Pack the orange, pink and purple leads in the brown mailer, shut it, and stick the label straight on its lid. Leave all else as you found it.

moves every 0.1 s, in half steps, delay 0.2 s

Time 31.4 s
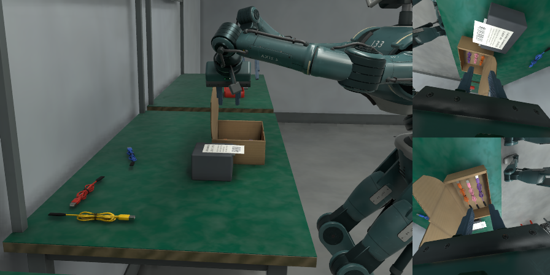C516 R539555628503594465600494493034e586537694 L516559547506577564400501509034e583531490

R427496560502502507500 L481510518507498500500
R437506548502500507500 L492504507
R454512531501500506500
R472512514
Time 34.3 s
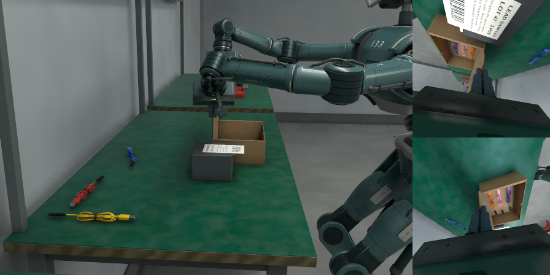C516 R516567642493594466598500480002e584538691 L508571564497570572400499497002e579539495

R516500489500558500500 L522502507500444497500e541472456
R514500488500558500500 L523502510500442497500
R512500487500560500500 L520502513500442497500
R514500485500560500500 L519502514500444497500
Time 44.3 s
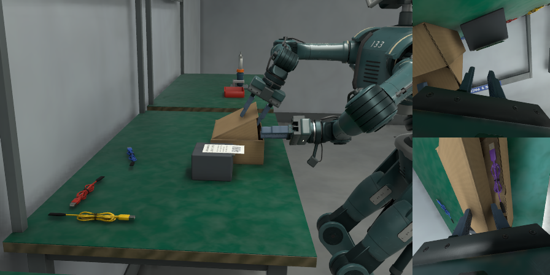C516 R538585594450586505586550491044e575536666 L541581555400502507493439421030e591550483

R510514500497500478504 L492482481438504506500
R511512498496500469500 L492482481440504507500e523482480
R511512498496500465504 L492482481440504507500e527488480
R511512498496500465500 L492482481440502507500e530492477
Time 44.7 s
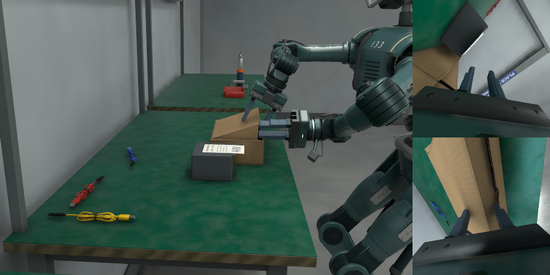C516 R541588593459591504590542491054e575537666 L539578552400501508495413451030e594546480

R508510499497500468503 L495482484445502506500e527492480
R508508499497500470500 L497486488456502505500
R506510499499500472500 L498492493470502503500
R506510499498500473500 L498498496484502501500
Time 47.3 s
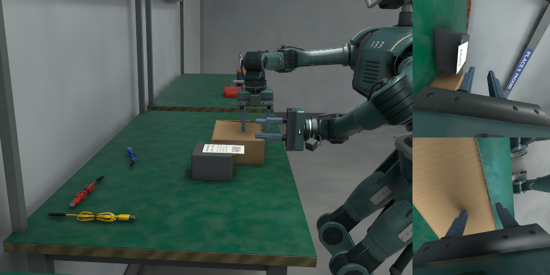C516 R543591595505600499599495490065e575542662 L536578547401500510500400500030e600545475

R434472591500498503460 L468546503e475516524
R434474591501498506466 L468530503500500500470e476508522
R444478578501498506500 L470514503
R458484559500498503500 L479504502
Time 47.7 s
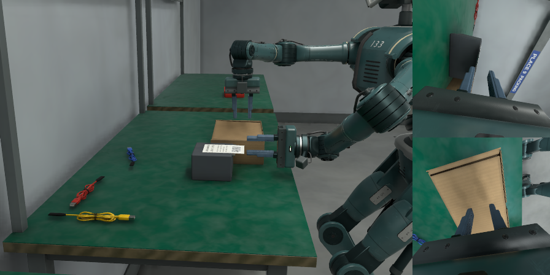C516 R532584609503600500600497491032e576537669 L530590548400500510500400500030e594550480

R476490535 L487500500
R488496516
hold
hold
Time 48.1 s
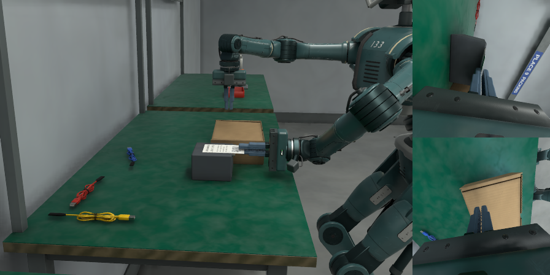C516 R523581622501600500600499492004e577535674 L525592549400500510500400500001e592550482

hold
L500498500
L503492500
L508484499
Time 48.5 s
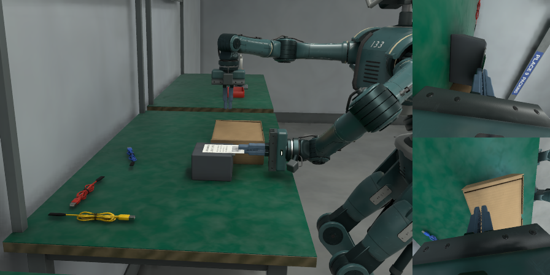C516 R522580623500600500600500492004e577535674 L525592549400500510500400500000e592550482

L520470497
L527458500
L529456512
L528460529498498499500
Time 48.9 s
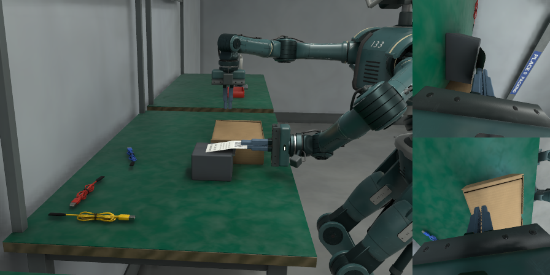C516 R522580623500600500600500492004e577535674 L528586548400500510500400500000e595548479

L523470560e456500535
L518478589500500497500e432514571
L513490610500500497500e420526593
L512496617500498497500e424536608
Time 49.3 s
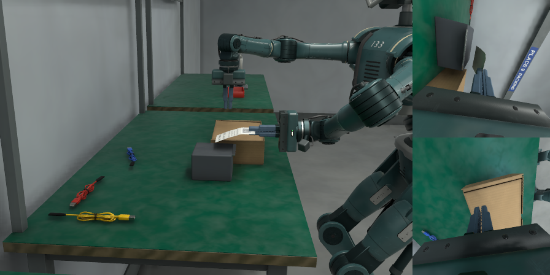C516 R522580623500600500600500492004e577535674 L533580557400501509499400500000e592547482

L513500620e433538620
L513502620500500497500e449538622
L514504615500500497500e462534617
L512504607500500497500e474530611
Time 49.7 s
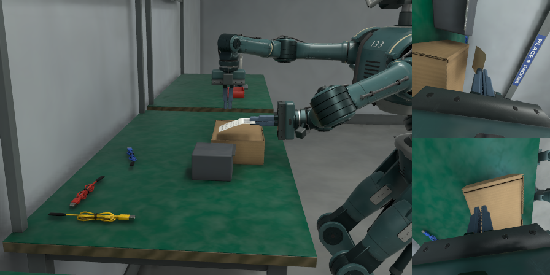C516 R522581623500600500600500492004e577535674 L536579581400503508497400501000e576554504

L510506580e486522582
L504504551501500498500e495514554
L502502524
hold
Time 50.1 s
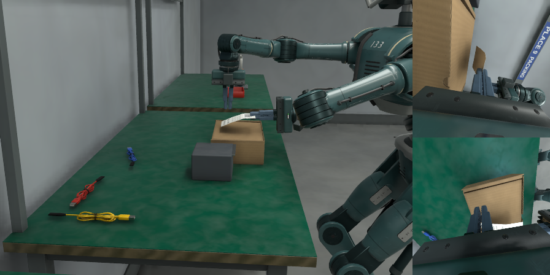C516 R522581623500600500600500492004e577535674 L538580601400505508495400501000e570560526

hold
hold
R501502496 L500506500498500499500
R500504487 L498514499500500497500
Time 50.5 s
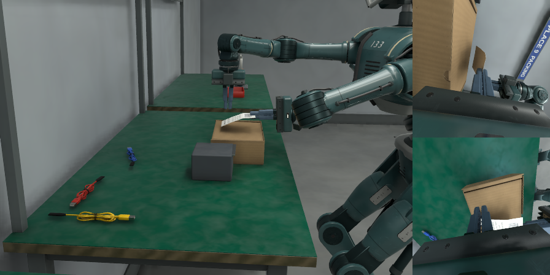C516 R522580623500600500600500492004e577535674 L538580603400505508495400500000e570561529

R498510469 L500524497500500490500
R496514452 L501532496499500484500
R494518438 L502532497498502479500
R492522431 L503530500498502476500
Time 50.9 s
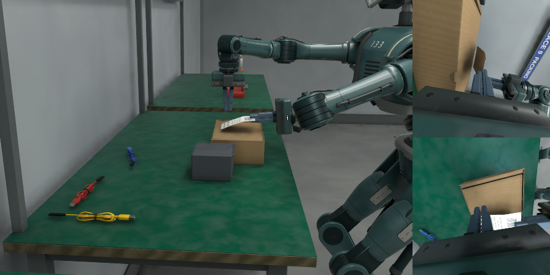C516 R522582617500600500600500492004e576536669 L538585602401511508489401501000e571562528

R495528436 L503520500500500480500
R496530452e498508456 L503514500500500487500
R497530470500500503500e498504473
R498530483 L500502500500500497500
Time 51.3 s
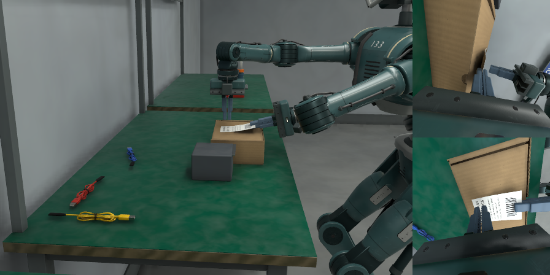C516 R521587605501600500600499492004e574537659 L539589602403524508476403501000e571563527

R499526494
R500520500
R500514500
R500508500
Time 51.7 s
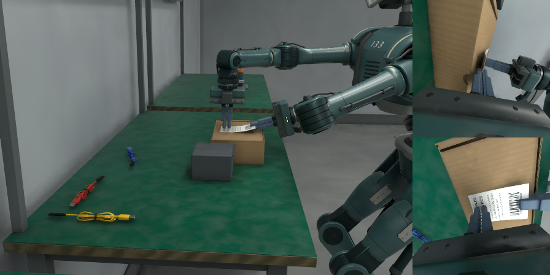C516 R521593602500600500600500492004e574540655 L539589602404526508474403502000e571564526

hold
R500510500
hold
hold
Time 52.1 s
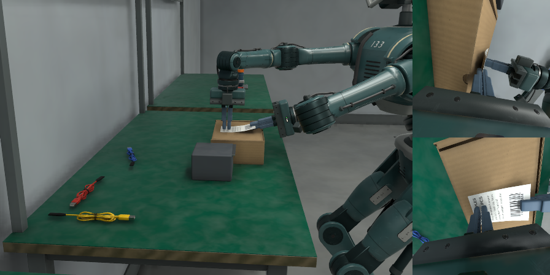C516 R521593602499600500600501492004e574540655 L539589602404526508474403502000e571563526

R500508500 L500500500500500500513
L500498500
L500496500
L501498498498500499500
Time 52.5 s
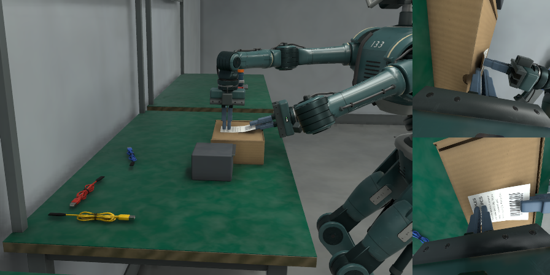C516 R521593602500600500600500492004e574540655 L538589602404526508474403501009e571563526

L500496500
hold
hold
hold
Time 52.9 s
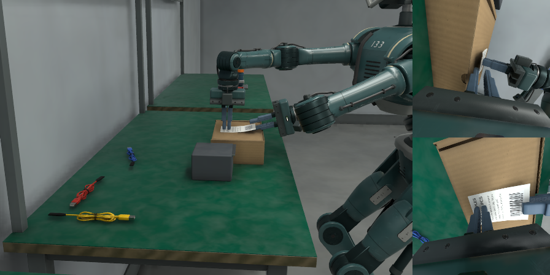C516 R521593602499600500600501492004e574540655 L539588602404526508474403502013e571563526

L500500500
L503500500
L514500498
L528496493e499498504
L538488483
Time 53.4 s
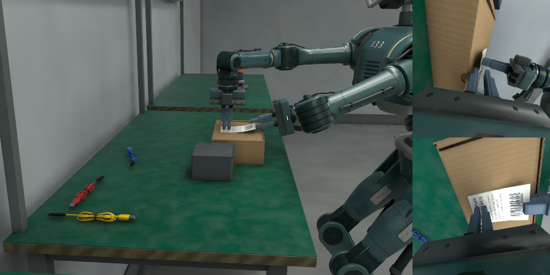C516 R521593602499600500600501492004e574540655 L540588602404526508474403502013e571563526

L541480468500500500527
L548474453
R500506500 L551474446
R503498500 L541480456
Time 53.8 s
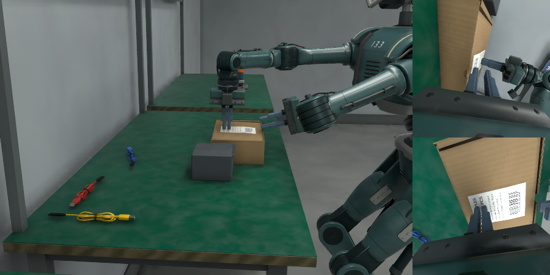C516 R521593602499600500600501492004e574540655 L547585597404526508474403502019e571563525

R506490499 L523488472
R524488498 L508494489
R540492497 L502498497
R544502498
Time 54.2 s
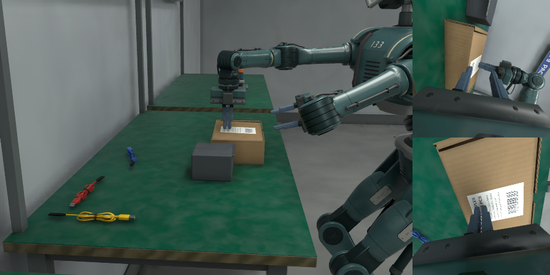C516 R522592602500600500600500492004e574540656 L555581589404526508474403502040e573562519

R537510498
R522514497
R508516499
R500512500
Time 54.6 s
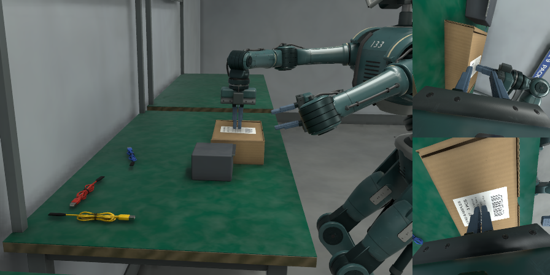C516 R530593601499600500600501492004e575541662 L555581589404526508474403502040e573562519

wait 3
R499506502
R500502500
R506494499
R516488499
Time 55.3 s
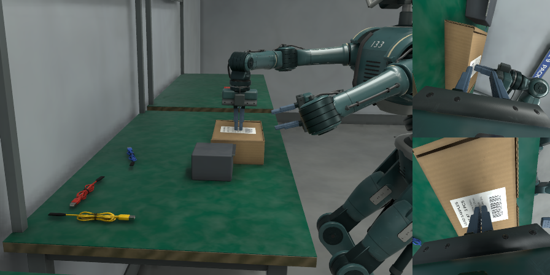C516 R530593601499600500600501492004e575542662 L555581589404526508474403502040e573562519

R533488500
R545496496
R541508496
R525516496
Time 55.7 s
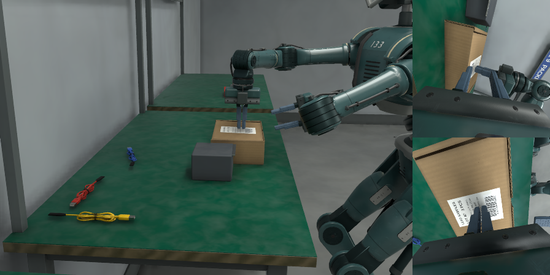C516 R535592601499600500600501492004e575542666 L555581589404526508474403502040e573562519

R510516500
R503512500
hold
hold
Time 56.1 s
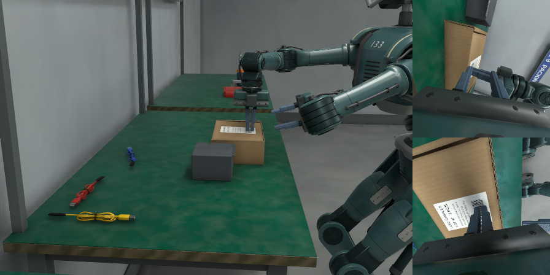C516 R540594600499600500600501492004e576543667 L555581589404526508474403502040e573562519

hold
R502500501e498492499
R500486503
R500460513
R502436527498500499540
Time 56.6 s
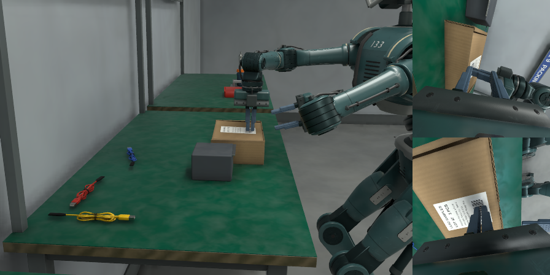C516 R540593601499600500600501492004e576542667 L555581589404526508474403502040e573562519

R503422542498500499540
R504422551500500500540
R504436545500500500535
R503458532
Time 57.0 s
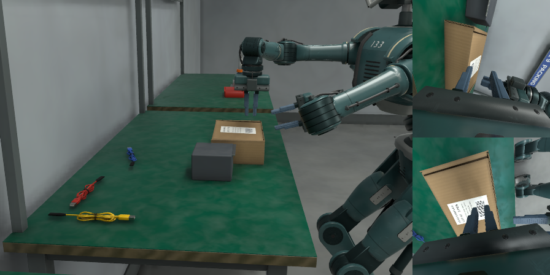C516 R540580607500600499600500492020e576537672 L555581589404526508474403502040e573562519

R502480517501500498500
R501492506
hold
hold
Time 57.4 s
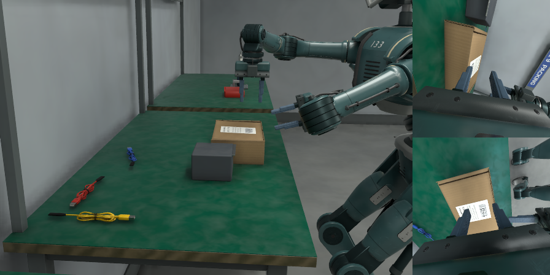C516 R541572613500600500600500492050e578533677 L555581589404526508474403502040e573562519

L500492500500500500516e503504500
L502480501e508516496
L502464501e518536493
L502452501e526552495
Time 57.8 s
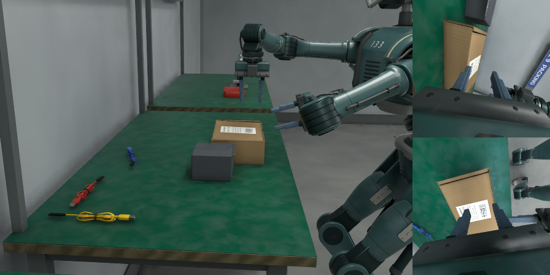C516 R541572613500600500600500492050e578533677 L555580589404526508474403502050e573562519

L499446502e532562501
L499446502e532562511
L500458500e526550515
L500470500e518534513
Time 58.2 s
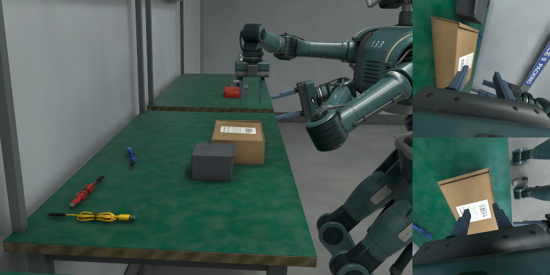C516 R541572613500600500600500492050e578533677 L555569589404527508474404502056e579575519

Le508518506
L500496500
hold
hold
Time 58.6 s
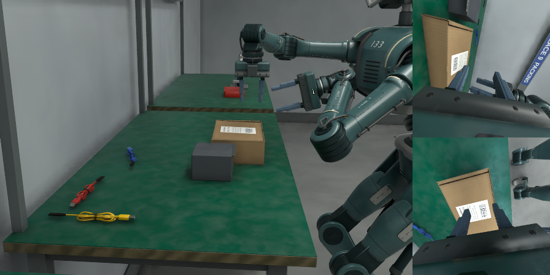C516 R541572613500600500600500492050e578533677 L555565589404526508474404502056e582580521

hold
hold
hold
hold
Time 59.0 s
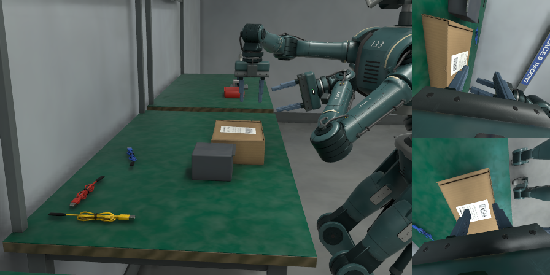C516 R541572613500600500600500492050e578533677 L555565589404526508474403502056e582580521

hold
hold
hold
hold
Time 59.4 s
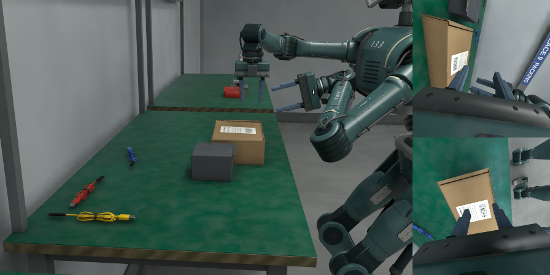C516 R541572613500600500600500492050e578533677 L555565589404526508474403502056e582580521

done
